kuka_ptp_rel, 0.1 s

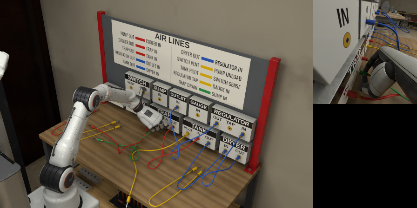R joints -15 41 82 -73 67 130, 806 21 57, 48 -2 -88, -4 -100 0, 1, tips 24 48 154, 26 77 156, 9 64 89, -14 61 79, -31 59 72. Torso joints 439. Base. Camera -509 -989 1251, 66 53 -53, 62 -78 0

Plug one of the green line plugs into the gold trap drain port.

PTP_REL {A1 0.05, A2 0.50, A3 -0.79, A4 0.10, A5 0.17, A6 -0.38}
GRIP(0.5)
